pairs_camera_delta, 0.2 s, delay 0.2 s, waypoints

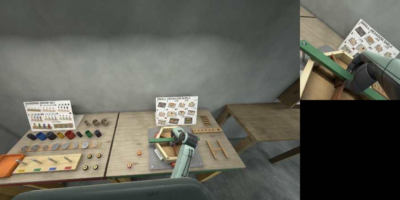R 199 317 814, 0 74 67, -6 -67 74, 22, tips 20 36 148, 31 77 150, 9 77 150, -13 51 67. Base. Head 86 42. Camera 902, 0 -74 -67

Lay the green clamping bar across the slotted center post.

position x=-1 y=+8 z=+6 rotation rx=-0.3 ry=+0.1 rz=-0.1 grip=-15 thumb thumb_x=+2 thumb_y=+13 thumb_z=-4 index index_x=-2 index_y=-7 index_z=-2 middle middle_x=-1 middle_y=-7 middle_z=-3 ring ring_x=+0 ring_y=+0 ring_z=+0 | base forward=+0 left=+0 turn_left=+0.1 | head pan=-0.8 tilt=+0.0
